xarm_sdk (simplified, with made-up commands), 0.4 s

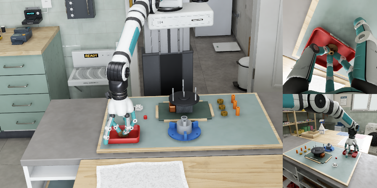R 742 -255 38, 0 0 -100, 41 91 0, 12, tips 0 -14 145, 91 -29 145, 10 14 146, -6 9 144, -90 -29 145. Base. Camera 2062 -191 849, -90 1 -44, 4 100 -6
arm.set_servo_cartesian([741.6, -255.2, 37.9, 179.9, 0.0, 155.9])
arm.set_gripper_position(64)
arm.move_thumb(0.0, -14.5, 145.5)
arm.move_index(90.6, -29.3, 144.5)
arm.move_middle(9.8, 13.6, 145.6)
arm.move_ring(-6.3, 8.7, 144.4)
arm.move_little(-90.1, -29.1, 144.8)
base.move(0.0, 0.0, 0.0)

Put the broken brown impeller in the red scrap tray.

arm.set_servo_cartesian([742.0, -255.2, 32.8, 179.8, 0.1, 155.8])
arm.set_gripper_position(52)
arm.move_thumb(0.0, -14.6, 145.3)
arm.move_index(90.0, -29.5, 144.7)
arm.move_middle(9.6, 12.5, 144.6)
arm.move_ring(-5.8, 8.1, 143.7)
arm.move_little(-90.0, -29.0, 144.8)
base.move(-0.1, 0.2, 0.0)
